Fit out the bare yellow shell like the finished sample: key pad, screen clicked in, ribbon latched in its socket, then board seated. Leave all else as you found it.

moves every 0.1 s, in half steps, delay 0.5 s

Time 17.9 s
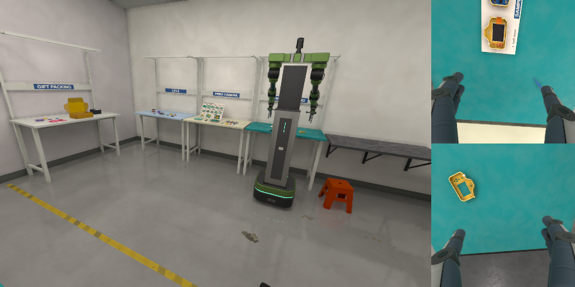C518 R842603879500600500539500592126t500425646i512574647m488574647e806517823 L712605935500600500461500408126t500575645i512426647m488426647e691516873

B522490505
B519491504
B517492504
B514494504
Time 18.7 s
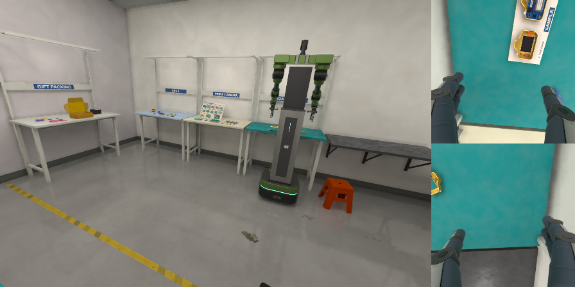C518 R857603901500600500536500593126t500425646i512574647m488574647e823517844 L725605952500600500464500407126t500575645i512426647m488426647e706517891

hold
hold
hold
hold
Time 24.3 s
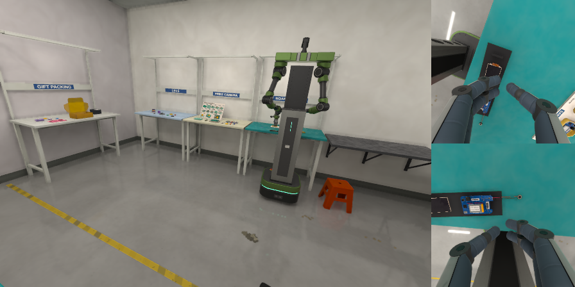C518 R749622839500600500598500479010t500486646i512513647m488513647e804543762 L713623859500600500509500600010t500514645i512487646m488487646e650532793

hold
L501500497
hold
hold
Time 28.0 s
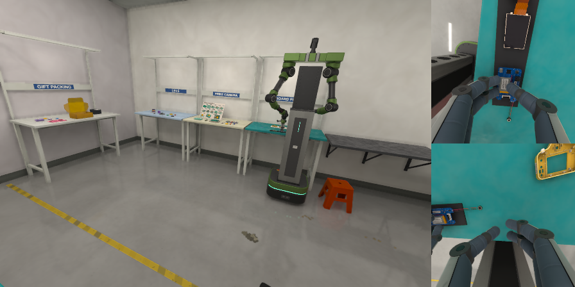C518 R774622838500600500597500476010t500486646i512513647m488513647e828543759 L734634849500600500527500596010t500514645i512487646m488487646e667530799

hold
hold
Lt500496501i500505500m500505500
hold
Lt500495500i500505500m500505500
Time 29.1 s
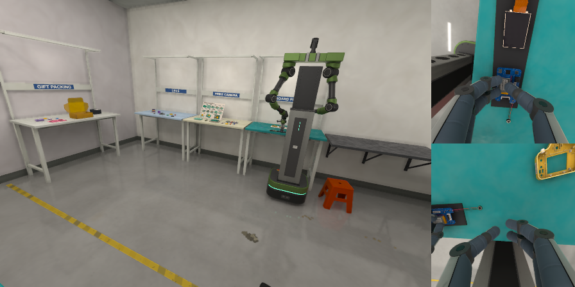C518 R774622838500600500597500476010t500486646i512513647m488513647e828543759 L734635849500600500527500596004t500511646i512490647m488490647e667530799

hold
L499502498
L500500500
L502494504
L503490512
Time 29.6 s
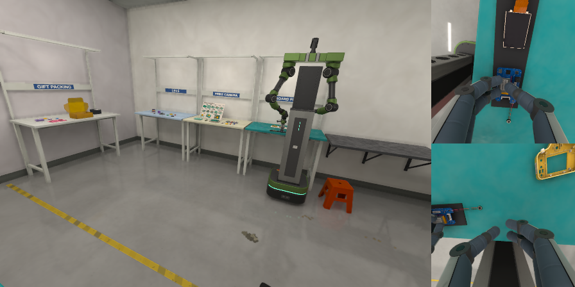C518 R774622838500600500597500476010t500486646i512513647m488513647e828543759 L734635849500600500527500596004t500511646i512490647m488490647e667530799

L507486523
L512486534
L516490545
L518494555
L520502559503500501500
L518508555
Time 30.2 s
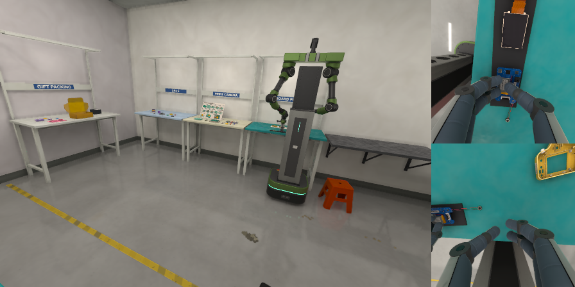C518 R774622838500600500597500476010t500486646i512513647m488513647e828543759 L735633851500600500527500596004t500511645i512490647m488490647e669530796

L513516542
L508520531
L504520516
L503516507
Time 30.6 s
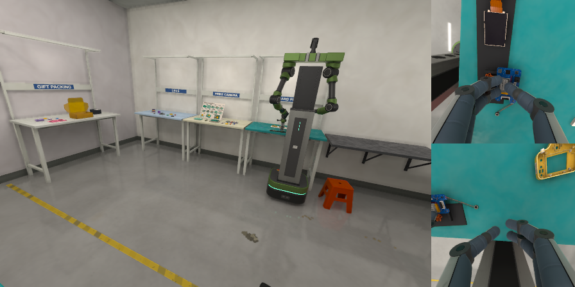C518 R774622838500600500597500476010t500486646i512513647m488513647e828543759 L738632860500600500527500596004t500511645i512490647m488490647e680533790

L500512500
hold
hold
hold
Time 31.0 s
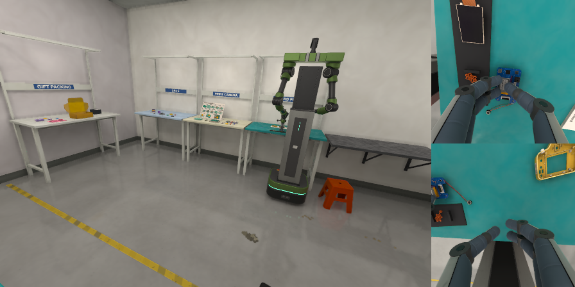C518 R774622838500600500597500476010t500486646i512513647m488513647e828543759 L739635866500600501527500596004t500511645i512490647m488490647e686536792

hold
hold
hold
Rt500492500i500508500m500508500 Lt500481490i500515493m500515493
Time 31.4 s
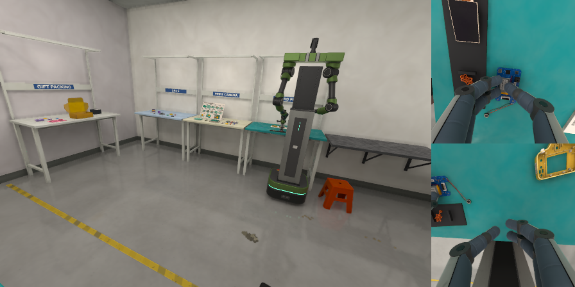C518 R774622838500600500597500476010t500486646i512513647m488513647e828543759 L740637866500600501527499596004t500511645i512490647m488490647e687537793

Rt500491500i500509500m500509500 Lt500493495i500505496m500505496
Lt500506499i500494499m500494499
Lt500511501i500490500m500490500
Lt500513502i500488501m500488501
Lt500508501i500492501m500492501
Lt500503500i500497500m500497500
hold
L500496500t500499500
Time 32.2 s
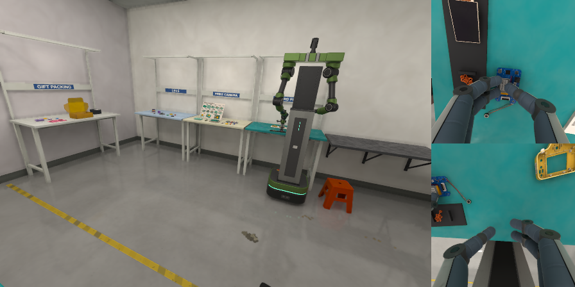C518 R774622838500600500597500476026t500478646i512521647m488521647e828543759 L740637866500600501527499596007t500512644i512488646m488488646e687537793

L500490500
L497480499500496500500
L494474500500488500500
L488472503500474500500
L480476504500458500500
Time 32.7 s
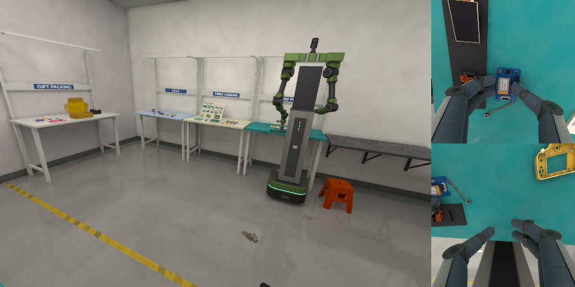C518 R774622838500600500597500476028t500477646i512522647m488522647e828543759 L740637866500600501527499596026t500522645i512479647m488479647e687537793

L474482504500444500500
L470488506500434500500
R494500500 L466492507500428500500
R482504503 L464494508500424500500
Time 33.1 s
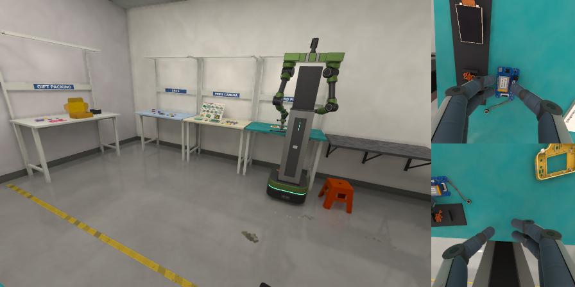C518 R774622838500600500597500476028t500477646i512522647m488522647e828543759 L739634866500600501523499597025t500521645i512479647m488479647e686536792

R460508508500502500500 L464494506500424500500
R434514514 L464494506501424502500
R407518520500504500500 L464494506501424502500
R386522522 L464494508501424502500
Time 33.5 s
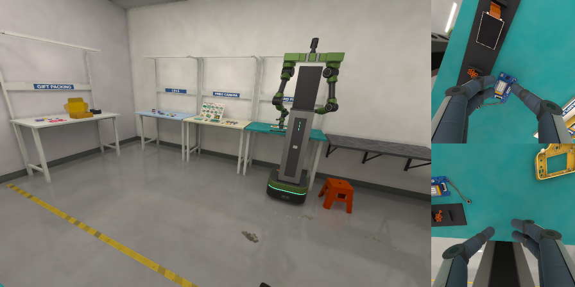C518 R774622838500600500597500476028t500477646i512522647m488522647e828543759 L734631867500600500484500599025t500521645i512479647m488479647e686536792

R380522523500504500500 L464494508500424500500
R384520523 L464494506500424500500
R406516519501504502500 L464494506500424500500
R432512513 L465494505498424501500
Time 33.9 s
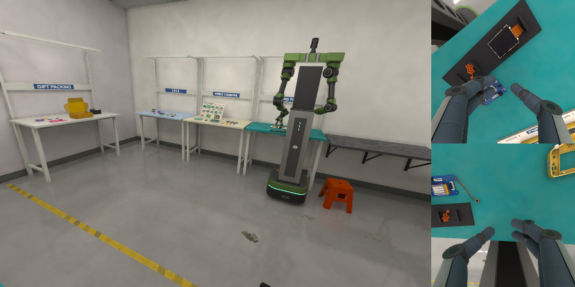C518 R764625840500600500597500475028t500477646i512522647m488522647e827544767 L727630868500600501442500581025t500521645i512479647m488479647e689537793

R459508506 L465494505498426501500
L465492505498426501500
L465492505500426500500
L465492505501424502500
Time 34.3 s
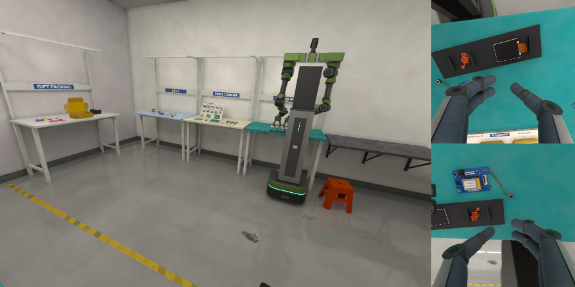C518 R744629844501600500596499473028t500477646i512522647m488522647e818546780 L721629870500600501412500547025t500521645i512479647m488479647e695539793

L465494505501424502500
L464494506498424501500
L465494505498428501500
L469494504500434500500
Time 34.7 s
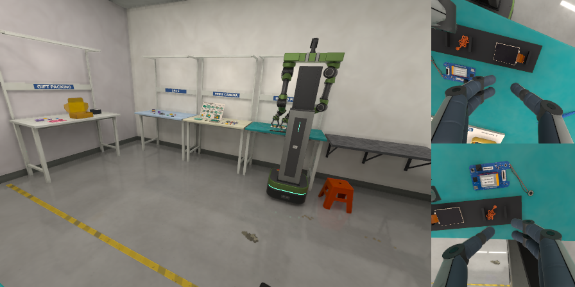C518 R739630845500600500596500472028t500477646i512522647m488522647e815546783 L715628871500600500400500509025t500521645i512479647m488479647e701541795

L476494503500448500500
L482496503500462500500
L489496500498476501500
L495498498
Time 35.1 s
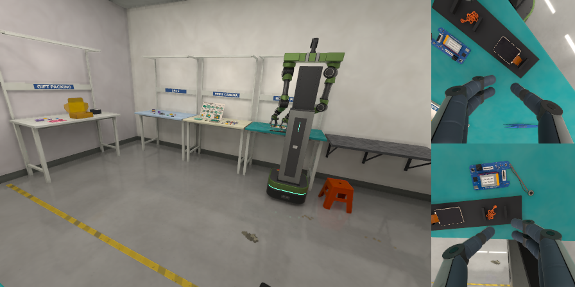C518 R739630845500600500596500472028t500477646i512522647m488522647e815546783 L708627872500600500409500459025t500521645i512479647m488479647e709543799

hold
hold
hold
hold
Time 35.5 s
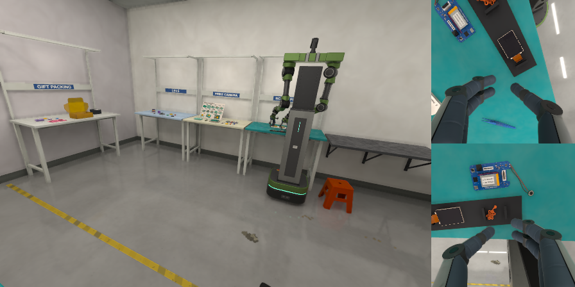C518 R739630845500600500596500472028t500477646i512522647m488522647e815546783 L705626873500600500423500436025t500521645i512479647m488479647e712544802

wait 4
L501498497
R501498497
hold
hold
hold
R497508497500510500500
R493518494500522500500
R491528493500532500500
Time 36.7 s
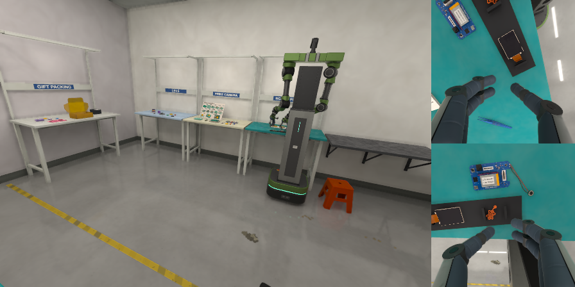C518 R739630845500600500596500472028t500477646i512522647m488522647e815546783 L705626873500600500424500435025t500521645i512479647m488479647e712544802

R491532493500532500500
R494530496500524500500
R497524499
R503514501
R506506504
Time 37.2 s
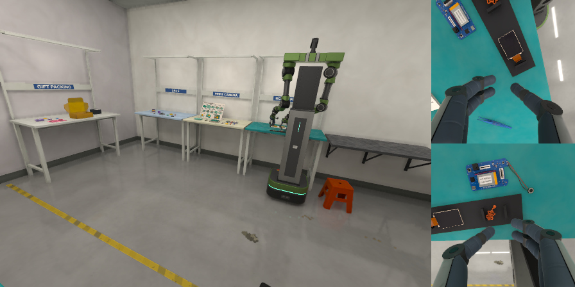C518 R738632844500600500593500463028t500477646i512522647m488522647e815546784 L705626873500600500424500435025t500521645i512479647m488479647e712544802

R507502508
R511500511
R511500511
R512500513
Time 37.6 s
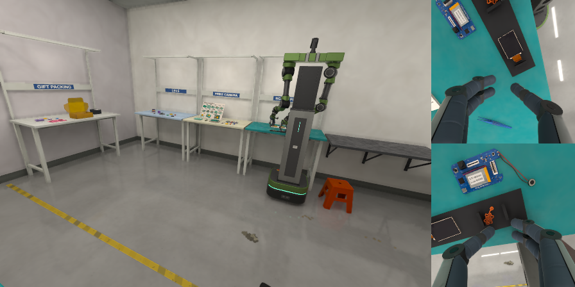C518 R737636844500600500588500453028t500477646i512522647m488522647e813546785 L705626873500600500424500435025t500521645i512479647m488479647e712544802

R511500511
R509498511
R508498510
R507498508
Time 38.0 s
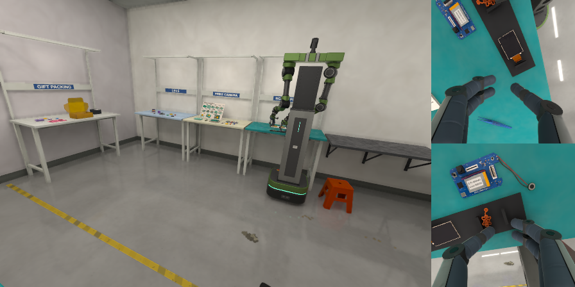C518 R739637846500600500588500453028t500477646i512522647m488522647e813546785 L705626873500600500424500435025t500521645i512479647m488479647e712544802

hold
hold
hold
hold
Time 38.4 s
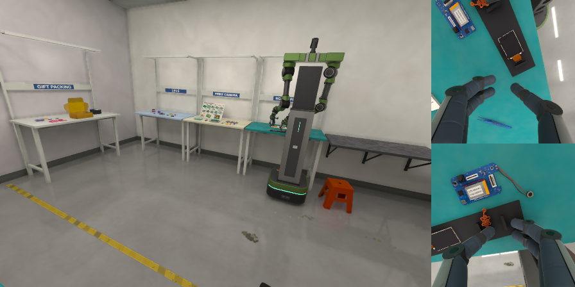C518 R740637848500600500588500453028t500477646i512522647m488522647e813546785 L705626873500600500424500435025t500521645i512479647m488479647e712544802

hold
R499496498t500505500i500495500m500495500
R500494500
R500488500t500505500i500495500m500495500
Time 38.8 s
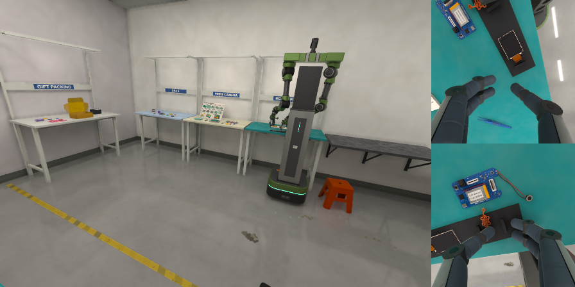C518 R741637849500600500588500453028t500477646i512522647m488522647e813546785 L705626873500600500424500435025t500521645i512479647m488479647e712544802

R500484504t500505500i500495500m500495500
R496482510500498500500t500503499i500497499m500497499
R490484519t500511496i500491497m500491497
R487488527500496500500t500503499i500497499m500497499
R485494532502496499500t500509497i500493498m500493498
R487498531502496499500t500496502i500503501m500503501
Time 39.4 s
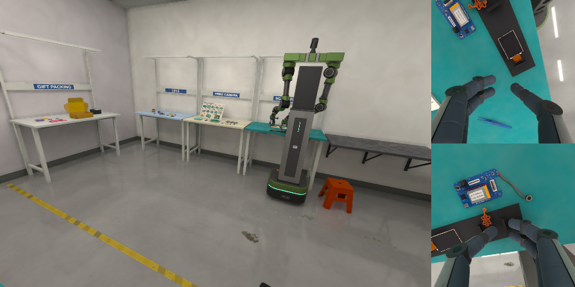C518 R741635849500600500588500453017t500483646i512516647m488516647e813546785 L705626873500600500424500435025t500521645i512479647m488479647e712544802

R488502524t500502500i500498500m500498500
R493508516500498500500t500495503i500503502m500503502
R499512507
R501514502t500497501
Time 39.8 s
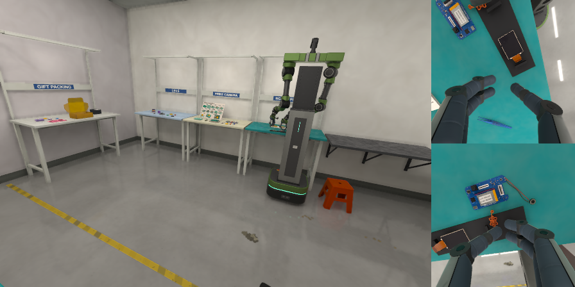C518 R739633853500600500589500455005t500489643i512511645m488511645e812546787 L705626873500600500424500435025t500521645i512479647m488479647e712544802

R499514498
R501512497
R501508497
R500504500
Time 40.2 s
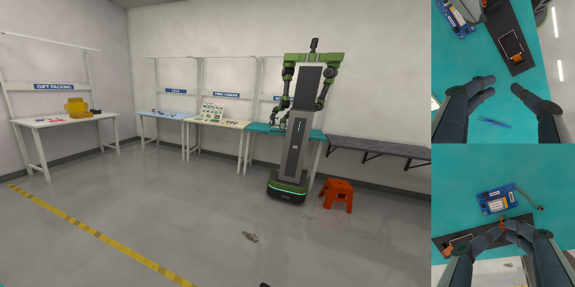C518 R737634857500600500590500456007t500488645i512512646m488512646e808546791 L705626873500600500424500435025t500521645i512479647m488479647e712544802

hold
hold
R501500497
hold
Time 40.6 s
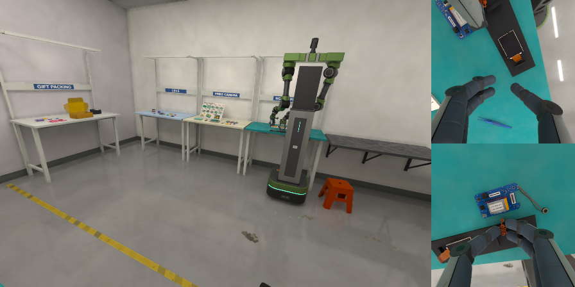C518 R737637857500600500590500456009t500487645i512512647m488512647e807545792 L705626873500600500424500435025t500521645i512479647m488479647e712544802

hold
hold
hold
hold
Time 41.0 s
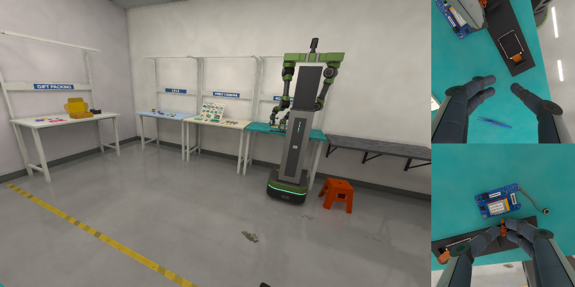C518 R737637857500600500590500456009t500486645i512512647m488512647e807545792 L705626873500600500424500435025t500521645i512479647m488479647e712544802

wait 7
Rt500504500i500496500m500496500
Ri500495500m500495500
Rt500502500i500495500m500498500
Rt500498500i500494500m500501500
Rt500502499i500498499m500498499
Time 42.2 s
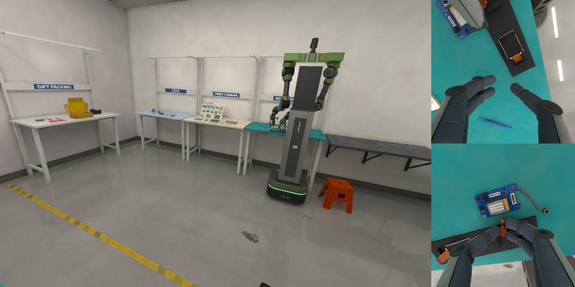C518 R737637857500600500590500456009t500486645i512512647m488512647e807545792 L705626873500600500424500435025t500521645i512479647m488479647e712544802

Rt500505498i500497498m500495498
Rt500506498
hold
hold
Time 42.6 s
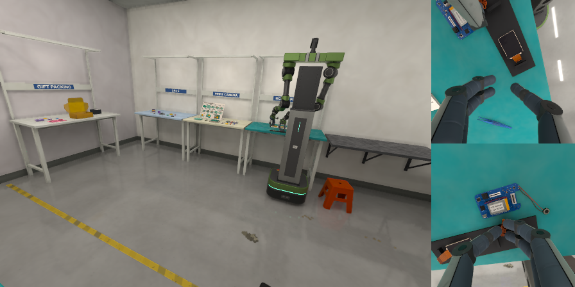C518 R737637857500600500590500456003t500489645i512508647m488510647e807545792 L705626873500600500424500435025t500521645i512479647m488479647e712544802

R501498497 L497500497502496499500
R501496497 L490500496502490499500
R502488499 L477498492500478500500
R504478498501498502500 L467498488500468500500
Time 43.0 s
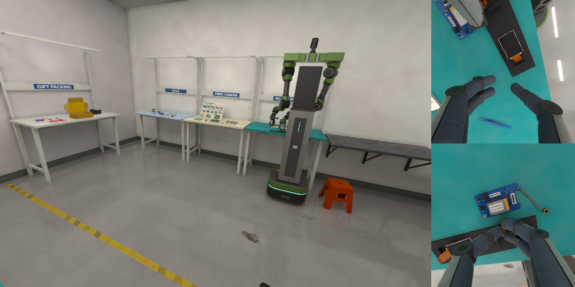C518 R737637857500600500590500456000t500491644i512506646m488508646e807545792 L705626873500600500424500435025t500521645i512479647m488479647e712544802

R517470500501496502500 L455498484500458500500
R533470497502492504500 L447500481501450502500
R560474499500488506500 L448498482501450502500
R584480498502482510500 L455498484501456502500
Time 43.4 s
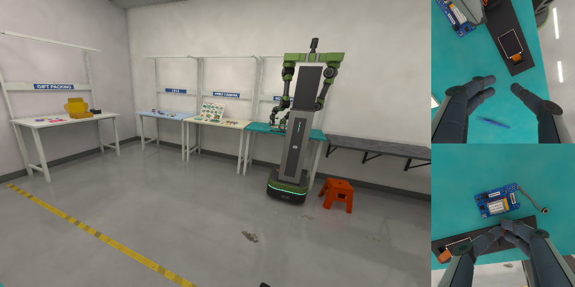C518 R737637857500600500590500456000t500491644i512505645m488508646e807545792 L704626872500600500426500432025t500521645i512479647m488479647e713544802

R605486498503478512500 L465498488500468500500
R618490499503474514500 L477500490500478500500
R623494500504472516500 L487500494500488500500
R626496501506472515500
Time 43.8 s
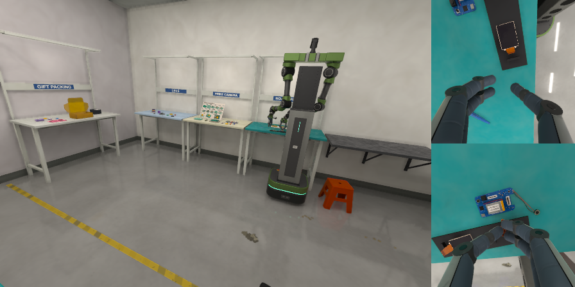C518 R742631857498600500592502460000t500491644i512505645m488508646e812546788 L694626870500600500449500414025t500521645i512479647m488479647e717544803

R625498499506472515500
R623498500508474514500
R615502501507476512500
R605508498506480509500
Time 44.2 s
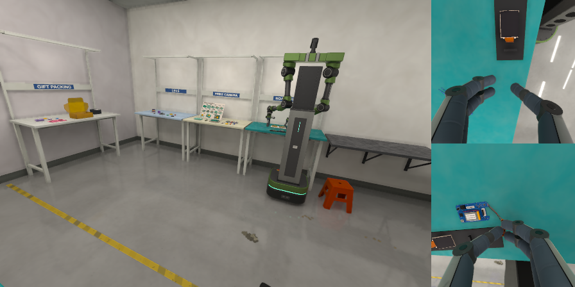C518 R759630857491600501595509471000t500491644i512505645m488508646e817546781 L690626868500600501463501407025t500521645i512479647m488479647e719544805

R586514500
R566516499501492502500
R545514499
R530510499
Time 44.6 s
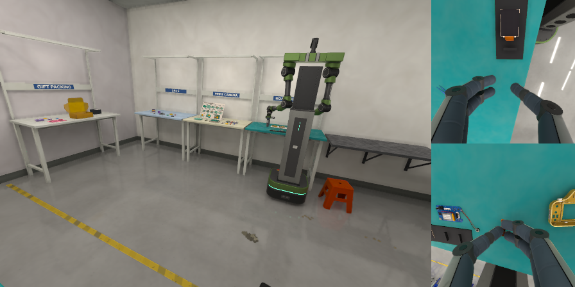C518 R783629858480598503597520489000t500491644i512505645m488508646e817546774 L689626868500600501464501407025t500521645i512479647m488479647e719544806

hold
R506502500
hold
hold
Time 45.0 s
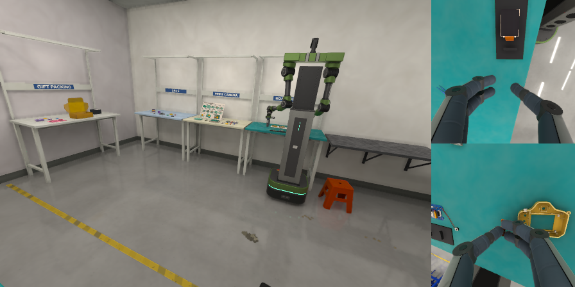C518 R795631858477597503597523495000t500491644i512505645m488508646e815546777 L689626868500600500464500407025t500521645i512479647m488479647e719544806

hold
hold
hold
R503500497 L510500503501498502500
R507500497500502500500 L522500511
